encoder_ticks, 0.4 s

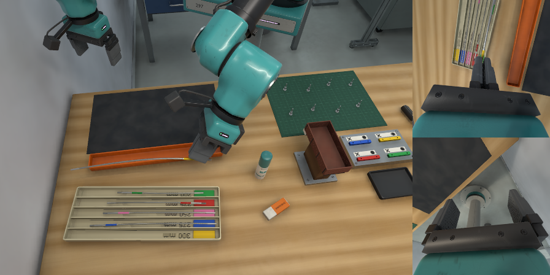R joints -8 43 91 -26 52 24, 688 -225 131, 0 0 -100, 0 -100 0, 94. L joints -8 57 65 -6 28 -62, 870 139 128, 50 -31 -81, -84 -41 -36, 2. Camera 1127 255 605, -52 -21 -83, -37 93 0
1963,2536,3081,1756,2638,2326,94,1956,2697,2788,1976,2372,1341,2

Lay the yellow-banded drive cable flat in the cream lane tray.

1963,2536,3081,1757,2639,2326,94,2001,2829,2532,2025,2402,1216,0
